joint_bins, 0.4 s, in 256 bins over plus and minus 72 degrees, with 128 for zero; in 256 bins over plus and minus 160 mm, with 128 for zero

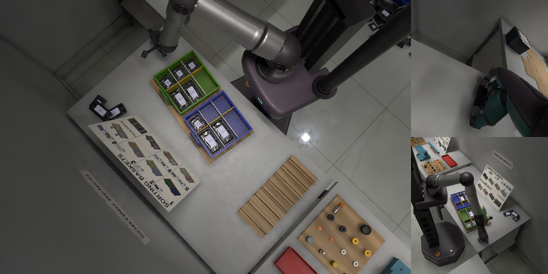R joints 43 64 -1 98 64 -25 -26, 386 -406 758, 0 1 -100, 9 -100 -1, 32, tips 15 14 108, 16 77 109, 7 45 63, -10 42 57, -22 41 51. Torso joints 733. Base. Camera 473 262 1972, -7 -15 -99, -89 45 0

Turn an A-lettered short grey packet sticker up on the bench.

127 125 127 130 131 129 126 41 129 127 128 128 130 128 128 128 128 128 128 128 127 129 128 128 128 128 128
